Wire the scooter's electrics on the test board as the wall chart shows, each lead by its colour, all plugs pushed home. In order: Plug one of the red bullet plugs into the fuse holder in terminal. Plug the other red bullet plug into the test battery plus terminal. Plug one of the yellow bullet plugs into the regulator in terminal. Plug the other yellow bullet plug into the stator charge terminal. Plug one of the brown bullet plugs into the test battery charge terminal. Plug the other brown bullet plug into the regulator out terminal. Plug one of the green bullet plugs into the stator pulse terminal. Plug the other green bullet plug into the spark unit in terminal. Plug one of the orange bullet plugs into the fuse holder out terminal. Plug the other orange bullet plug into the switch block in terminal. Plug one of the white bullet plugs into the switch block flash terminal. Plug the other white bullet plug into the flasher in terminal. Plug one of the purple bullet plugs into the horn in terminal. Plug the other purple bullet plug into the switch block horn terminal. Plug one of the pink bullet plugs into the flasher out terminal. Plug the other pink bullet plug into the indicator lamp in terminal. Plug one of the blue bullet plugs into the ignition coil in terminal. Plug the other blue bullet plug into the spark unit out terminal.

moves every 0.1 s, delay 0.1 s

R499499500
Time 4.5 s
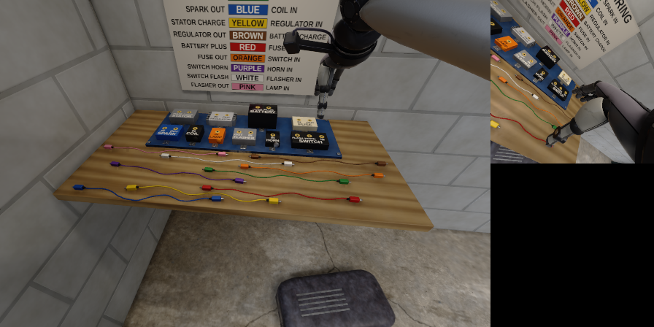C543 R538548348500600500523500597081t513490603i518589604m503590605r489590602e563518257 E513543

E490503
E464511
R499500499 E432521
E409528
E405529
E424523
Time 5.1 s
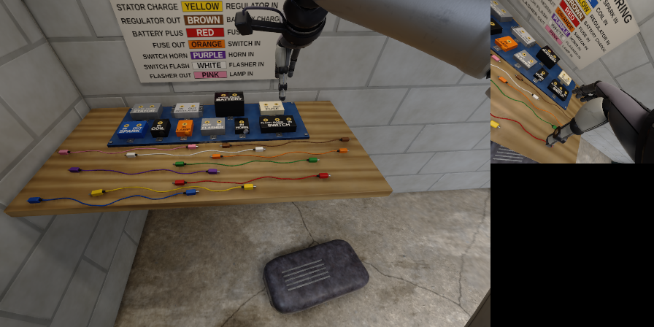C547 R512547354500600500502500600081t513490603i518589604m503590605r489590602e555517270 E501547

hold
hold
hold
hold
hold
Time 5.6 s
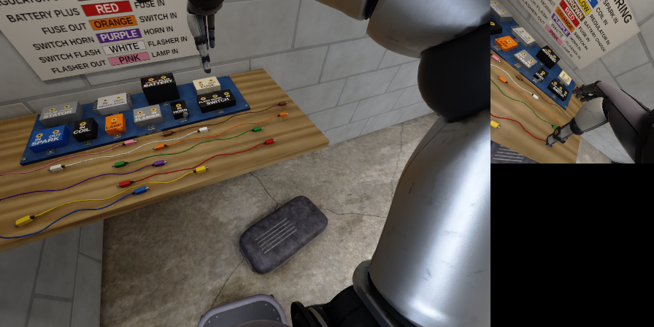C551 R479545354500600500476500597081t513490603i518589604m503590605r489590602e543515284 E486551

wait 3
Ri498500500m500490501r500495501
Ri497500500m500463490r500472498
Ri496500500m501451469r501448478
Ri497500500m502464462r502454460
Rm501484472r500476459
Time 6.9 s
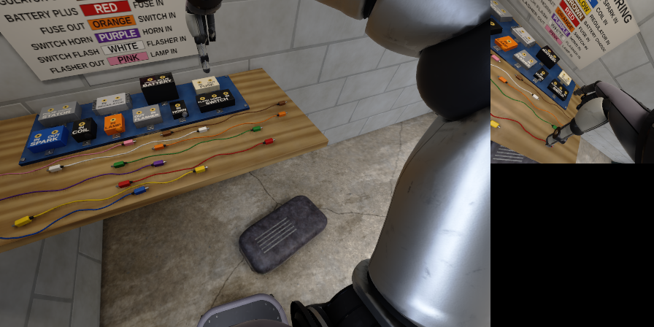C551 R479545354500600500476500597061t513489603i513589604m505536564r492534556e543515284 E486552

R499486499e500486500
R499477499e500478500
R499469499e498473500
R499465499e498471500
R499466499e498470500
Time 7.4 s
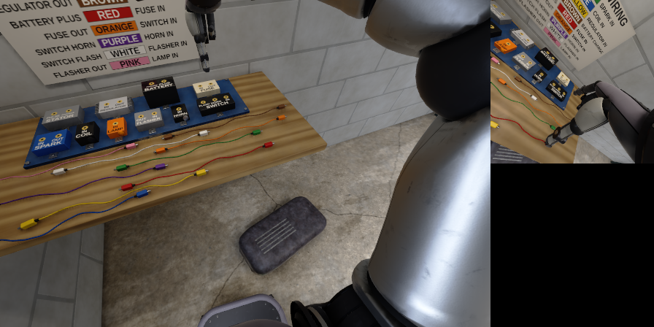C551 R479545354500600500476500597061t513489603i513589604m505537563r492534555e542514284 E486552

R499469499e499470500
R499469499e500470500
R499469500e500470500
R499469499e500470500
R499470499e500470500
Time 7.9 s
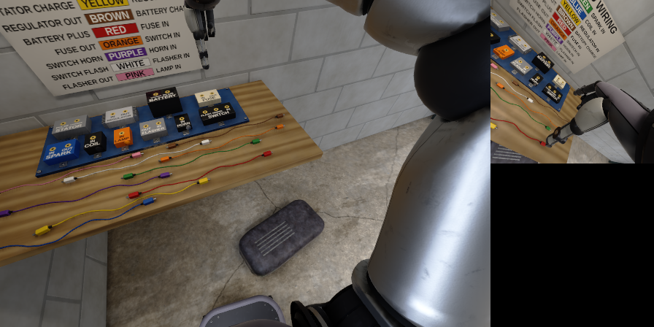C551 R479543354500600500476500597061t513489603i513589604m505537563r492534555e542515284 E486552

R500471499e500470500
R500472499e501471500
R500477499e502472500
R499484499e502479501
hold
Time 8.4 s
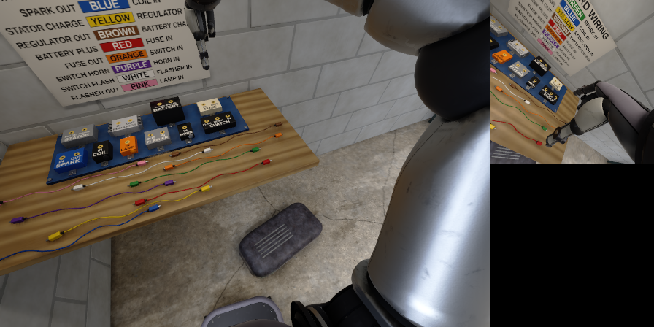C551 R479544354500600500476500597061t513489603i513589604m505537563r492534555e542515284 E486552

hold
hold
hold
R506510502502499494500t500505501i500495501
R512523504503497488500t500512501i500489501
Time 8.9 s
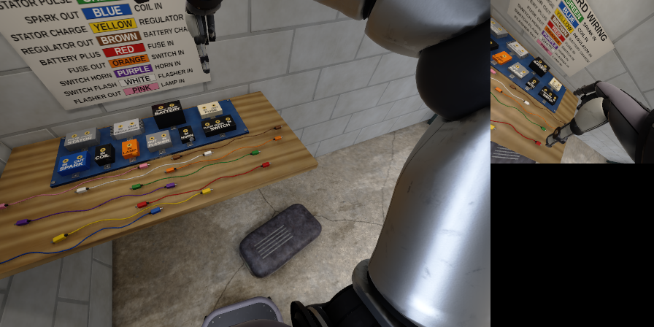C551 R479545354500600500476500597061t513490603i513589604m505537563r492534555e543515284 E486552

R520541508505496484500t500513501i500486501
R525554510505496483500t500512500i500487500
R529564511505496483500t500512500i500487500e510505504
R531569511505497484500t500512500i500488500e508506507
R531572510505497485500t500512500i500488500e505507509
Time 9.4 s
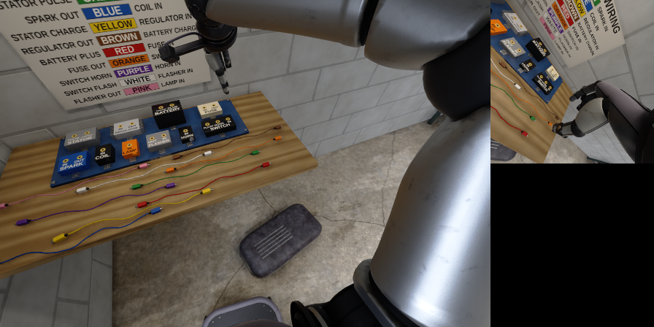C551 R488563358520598507471500596031t513509605i513568605m505537563r492534555e544516285 E486552

R531574510504497486500t500510500i500495500e500507510
R530574510504496486500t500503500e494509512
R529574510504497486500t500506499i500490498m500500499r500500499e489511515
R529575510505497487500t500502500i500498500m501500500r500499500e485514518
R529575510505497487500t500508498i500493498m500500499r500500499e482517522
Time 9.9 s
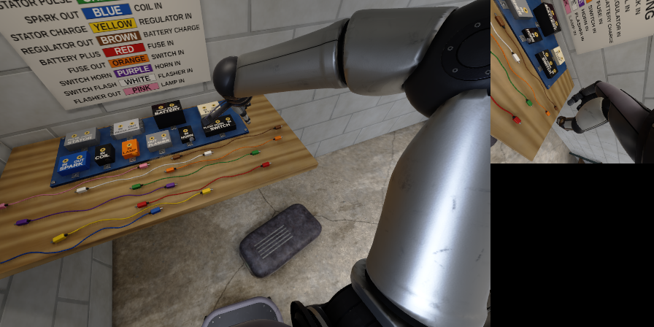C551 R501591363538591513467500594013t513520604i513556605m505537562r492534555e544519289 E486552

R528575509505496487500t500499500i500503501m500500501r500500501e480522525
R527575509505496487500e479528529
R526575508505497487500t500497501e479535531
R523572508505497488500
R519564506504497490500
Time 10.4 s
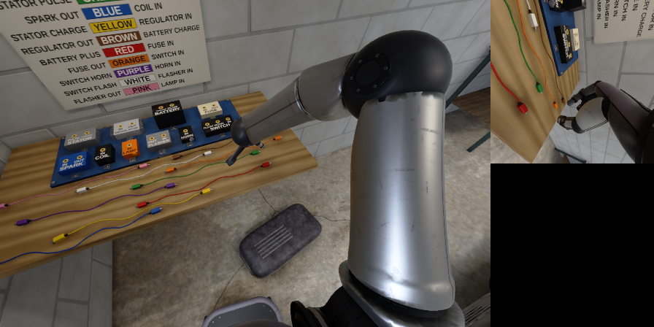C551 R512621367553582521463500593014t513521604i513558605m505537563r492534556e537528299 E486552

R513554504504497492500i499500500m500500499
R508536501
hold
hold
hold
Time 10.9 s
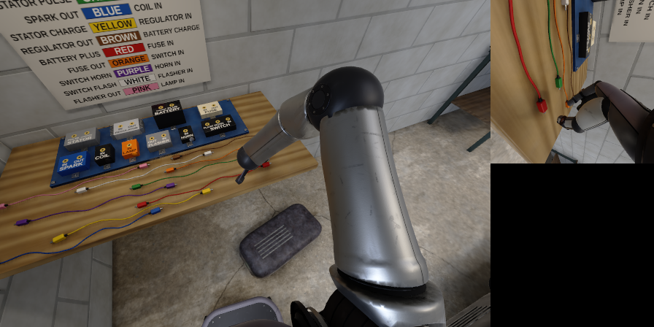C551 R517638368559577525461500592014t513521605i512558606m505537562r492534556e532540307 E486552

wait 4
R499498499
hold
hold
hold
R499510498500501500500
R500521497
R500529497500502499500
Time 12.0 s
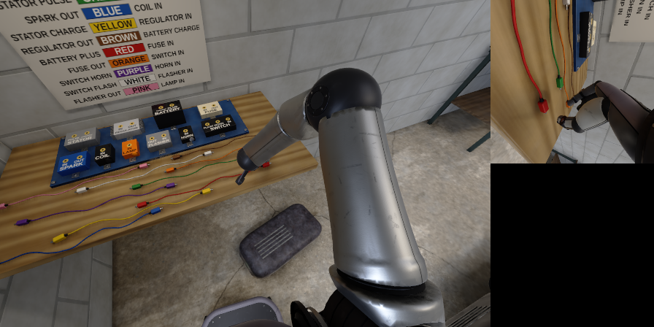C551 R517638368559577525461500592014t513521605i512558606m505537562r492534556e531541307 E486552

R500529497
R500525498
R499519498500500500500
R499512498
hold
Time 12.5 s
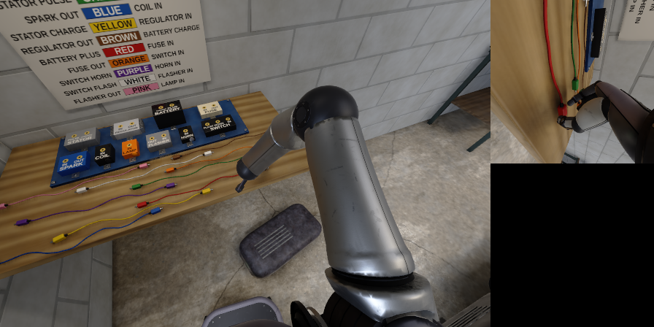C551 R517649367560576524463500593014t513521605i512558606m505537562r492534556e529549310 E486552

hold
hold
hold
Rt500505500i500495500
Ri501494500
Rt500505500i501494500
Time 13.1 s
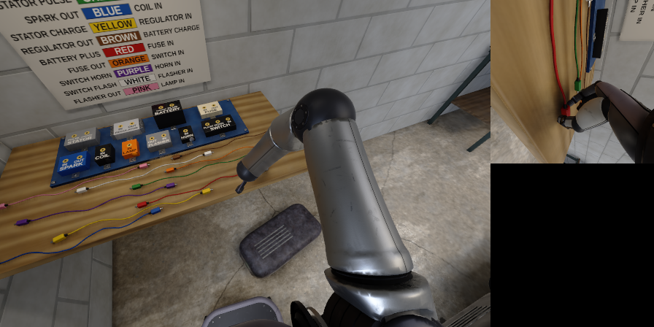C551 R517650367560577524462500593011t513523605i512556606m505537562r492534556e529550311 E486552

Rt500505500i501494500
Ri500494500
Ri500497500
Rt500505499i501494498r500500499
Rt501510497i502490496m500500498r500500498
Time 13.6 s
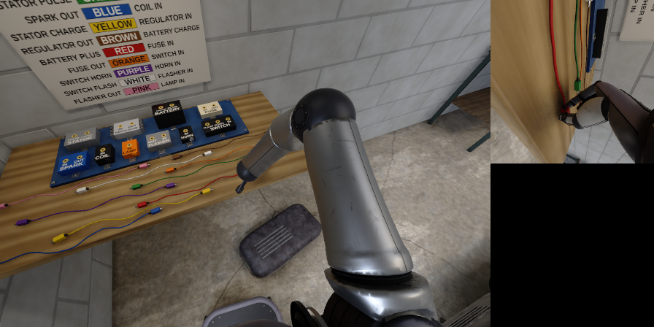C551 R517650367560577524462500593005t513526605i513550606m505537562r492534556e529550311 E486552

Rt501514495i502487495m500500497r500500497
R500494499
R500487499t501514495i502486495m500500497r500500498
R500477499r500500498
R499472499m500500497r500500498
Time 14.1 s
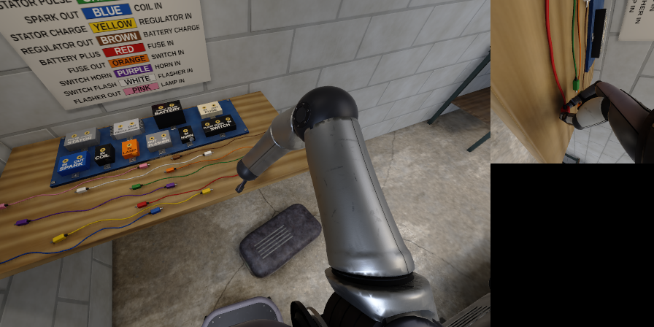C551 R517649367560577524462500593003t513528604i513549606m505537559r492534553e529549311 E486552

R499476499
Rt501513496m500500497r500500498
hold
hold
Rm500501498r500501498
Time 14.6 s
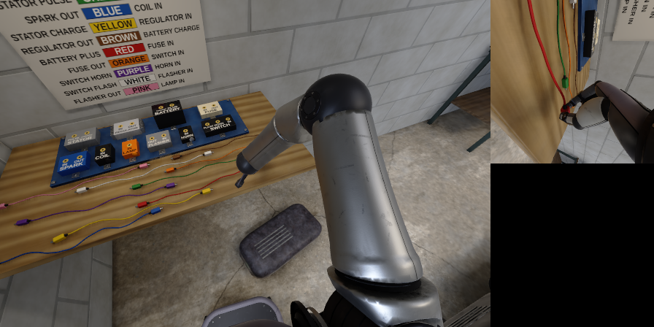C551 R517642367560577524462500593003t513528604i513549606m505537554r492534550e530543308 E486552

hold
R500496499
R500486499
R500472499r500501499
R499455499
R499443499e513463477
R499437499
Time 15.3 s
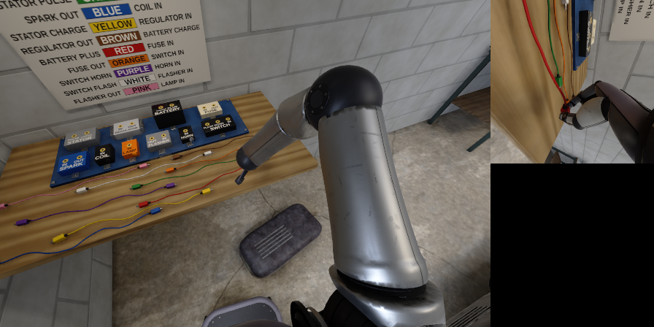C551 R517635367560576524462500593003t513528604i513549606m505538553r492536547e531539306 E486552

R499439499
R499455499
R499473498
hold
hold
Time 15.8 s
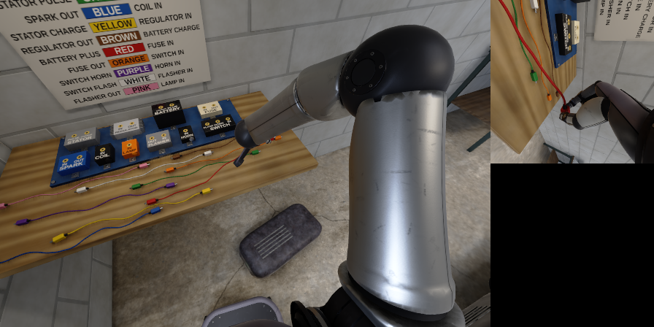C551 R517615368560577524462500593003t513528604i513549606m505538553r492536547e535526297 E486552

hold
hold
hold
B502502501
B507507502
B513515504
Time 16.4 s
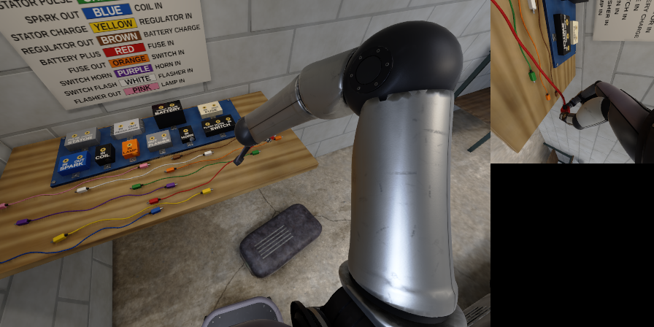C551 R517614368560577524462500593003t513528604i513549606m505538553r492536547e535526297 E486552

B520522506
B527529508
B533536510
B537541511
B541545512
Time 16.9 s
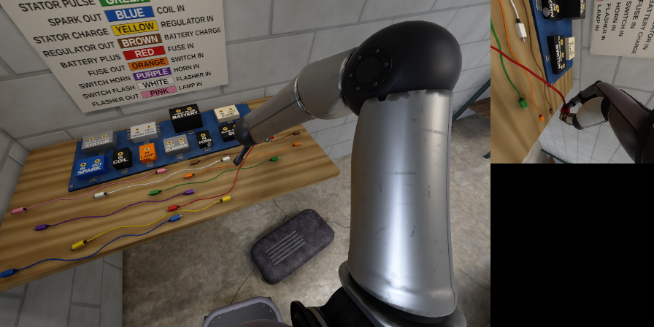C551 R516614367560577524462500593003t513528604i513549606m505538553r492536547e538526295 E486552

B544549513
B547552514
B548553514
B547552514
B546551514
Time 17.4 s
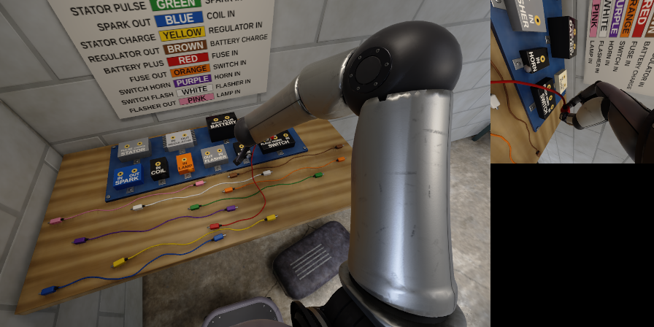C551 R517614367560576524462500593003t513528604i513549606m505538553r492536547e539526294 E486552

B544549514
B542546513
B537541511
B533536510
B527530508
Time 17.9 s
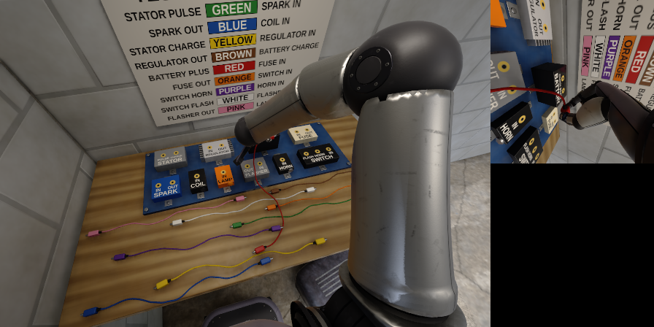C551 R517614367560576524462500593003t513528604i513549606m505538553r492536547e539525295 E486552

B521523506
R501499499 B514515504
B508508503
hold
hold
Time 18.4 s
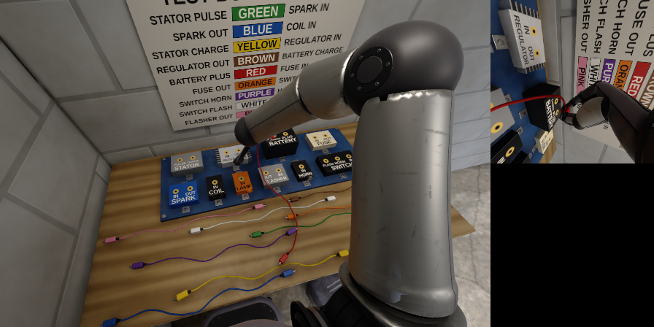C551 R517614367560576524462500593003t512528604i513549606m505538553r492536547e536525296 E486552

hold
hold
hold
hold
hold
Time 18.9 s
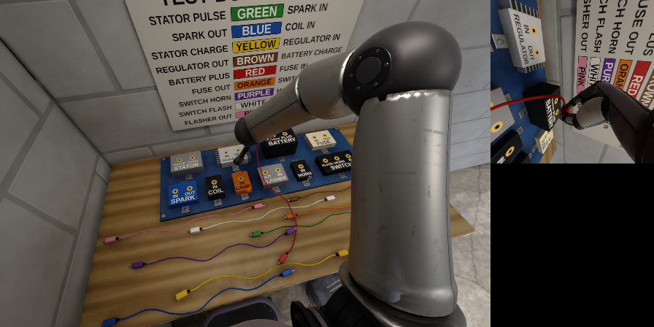C551 R517614368560576524462500593003t512528604i513549606m505538553r492536547e536526297 E486552

R500498499500501501500
R505496503497505509500
R511493507494511517500
R520492512492515524500t502514495i502487495r500501500
R527493515492517528500
R533495518493518530500
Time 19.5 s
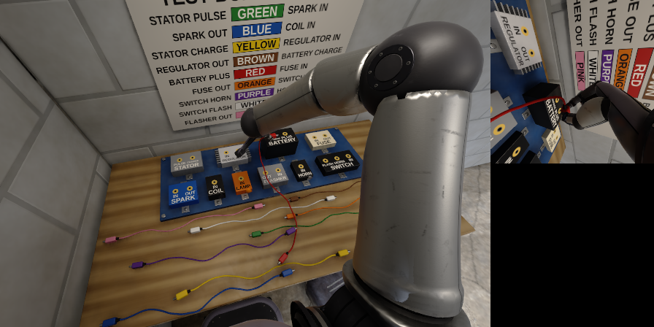C551 R519613369551585515471500596003t512528604i513549606m505538553r492536547e542526297 E486552

R537497520494518531500
R541500521496518531500e555523499
R543502522498518531500e554528498
R544504522499518530500e551531497
R545505523500519530500e548534495
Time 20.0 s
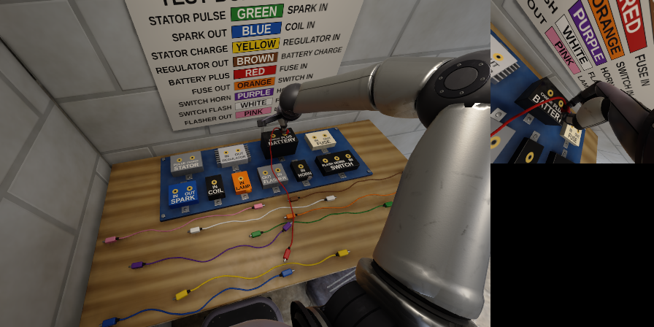C551 R532613376514599500494501600003t512528604i513549606m505538553r492537547e561532296 E486552

R545506522502519530500
R546508522504519530500
R546509522505518530500
R546511522507518530500
R545513521508518529500
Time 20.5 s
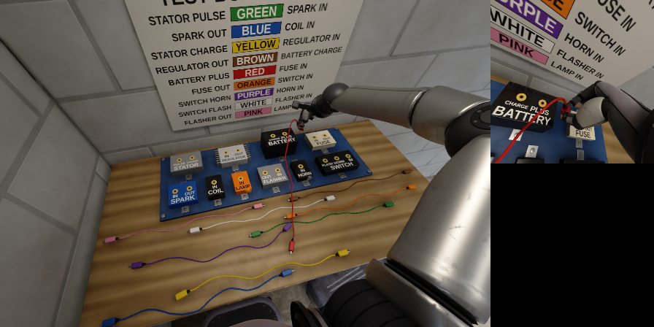C551 R548616385474596504519501598003t512528604i513549606m505538553r492537547e578546294 E486552

R545515520509519529500
R543518519511519528500
R541520517512519527500
R535524514511517523500
R529526511510514518500
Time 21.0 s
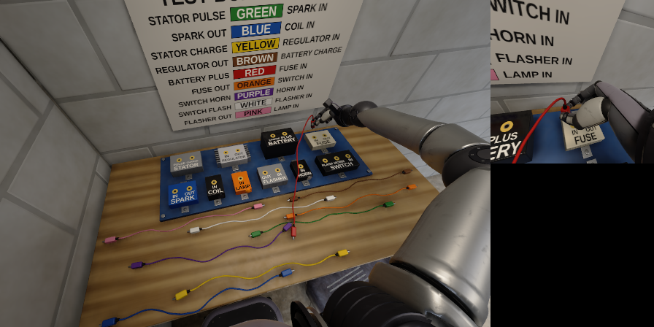C551 R563622394442578524541502591003t512528604i513549606m505538553r492537547e587563292 E486552

R520520507507509511500
R511512503504505506500
hold
hold
hold
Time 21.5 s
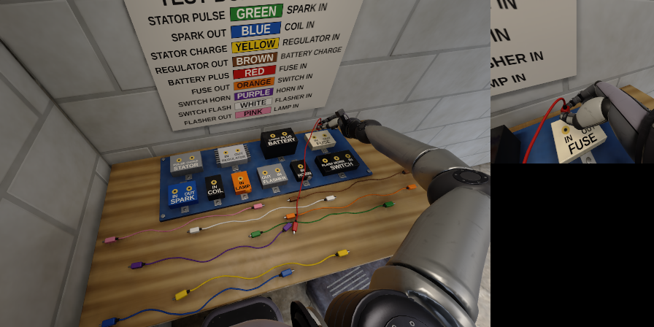C551 R571628398434565538551502586003t512528604i513549606m505538553r492537547e589574291 E486552

hold
R497506496501500500500
R495513494503500501500t503514496
R495517494
R497516495
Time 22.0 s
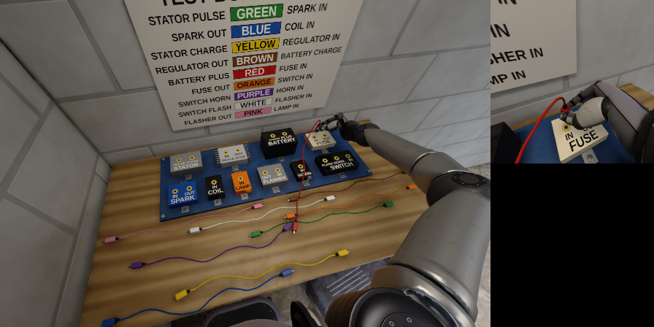C551 R570631397434564539551501586003t513528604i513549606m505538553r492537547e590576290 E486552

R498513497
R498509498
R498507499
R499505499
R499504499
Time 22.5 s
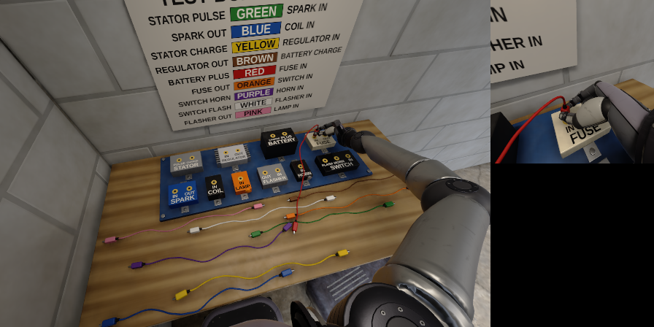C551 R570635397433563540551500586003t513528605i513549606m505538553r492537547e590580290 E486552

hold
hold
hold
hold
hold
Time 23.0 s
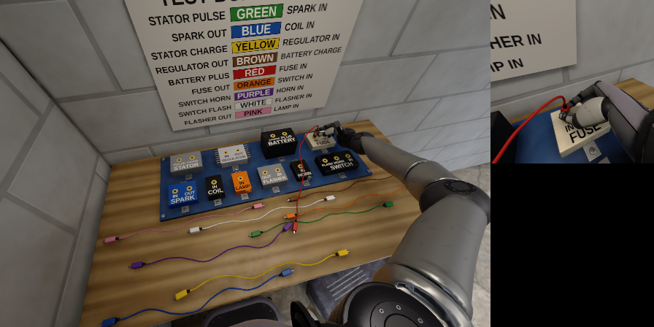C551 R570636397433563540552500586003t514528605i513549606m505538553r492537547e590581290 E486552

hold
R498501500501495499500t501520492i504481492
R499503501502491499500t502524490i505477489
R499504500503497498500
R497505498503506498500i505476489
R495505497503514498500t501524490
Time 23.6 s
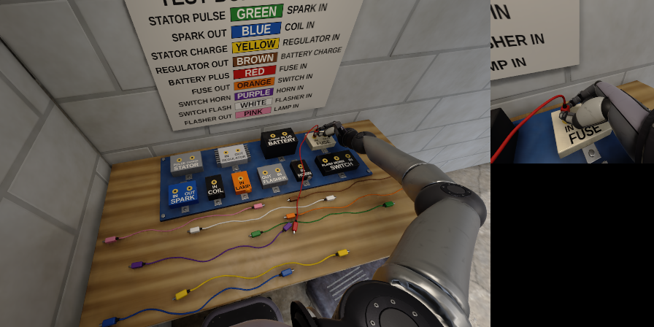C551 R570637397432563537547498588002t514528604i513549605m505538553r492537547e589584290 E486552

R494506497503517498500
R497506497502515498500
R500505497
hold
hold
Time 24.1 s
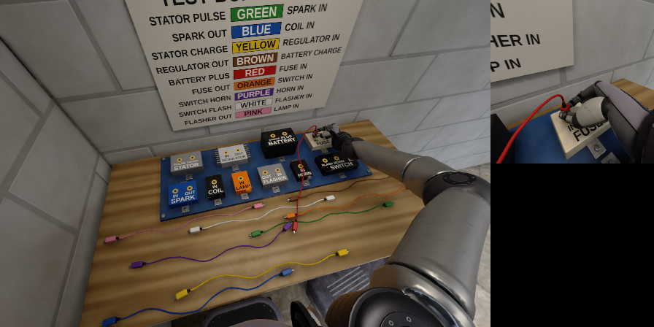C551 R569637397441562551562493578002t514529604i513549606m505538553r492537547e589576292 E486552

hold
hold
hold
R497505500500497500500t500526488i506473486
R496505500500493500500t500527487i506473485
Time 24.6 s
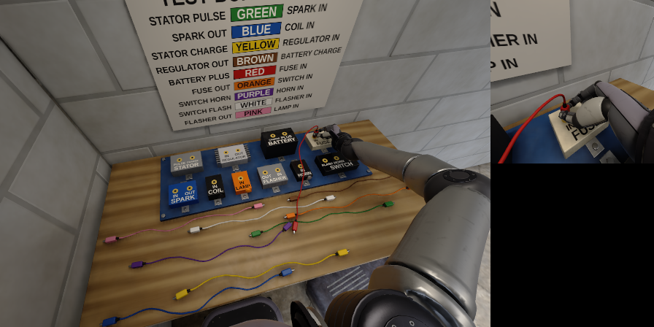C551 R570637397442563552563493577002t515529604i513549606m505538553r492537547e589575292 E486552

R498506500500491499500i506472485
R498506500500490499500
R500506500500489498500
R501506500500487498500
R502507500500485498500
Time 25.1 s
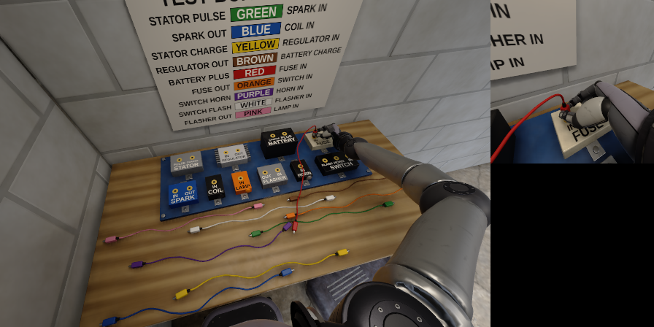C551 R569638397437562547555492583002t515529604i513549606m505538553r492537547e590583290 E486552

R501508500500486499500
R500508499500495499500
R497508498500505499500t498526488
R495508497499512500500
R495508497499514500500
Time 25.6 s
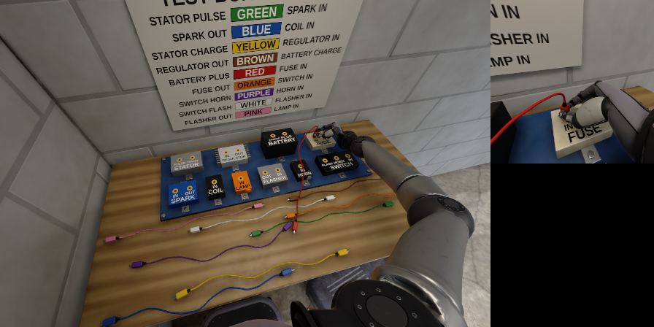C551 R570638397433563541545491589002t515529604i513549606m505538553r492537547e589590288 E486552

R496508498499513501500
R498507499499512501500
R500506499499510500500
R500506500498504500500
R499505501498497500500
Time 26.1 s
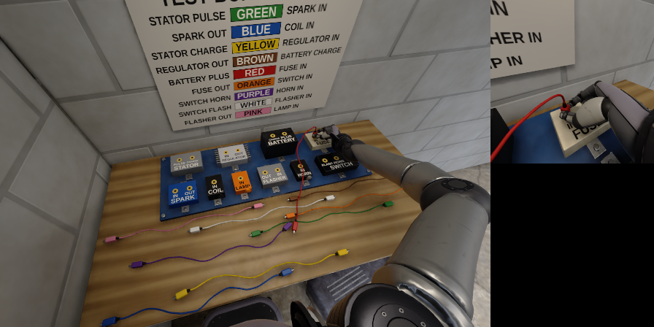C551 R569638397440562551560491580002t514529604i513549606m505538553r492537547e589579291 E486552

R499505501497491500500
R500503501496489501500
R501499501494491502500e501516495
R502495500493495503500
R501494500494498503500
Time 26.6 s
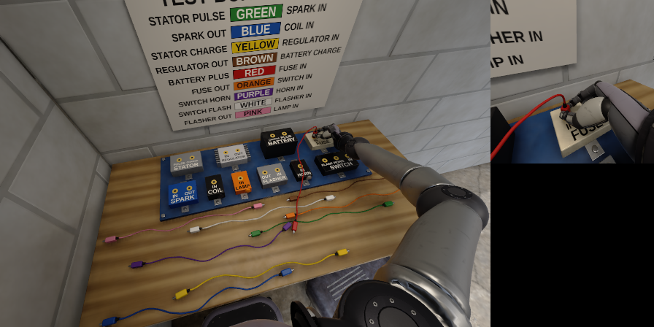C551 R569638397436562544553495584002t514529604i513549606m505538553r492537547e590584290 E486552

R500496500
R499501499501500500500
R499504499504500498500
R499505498
hold
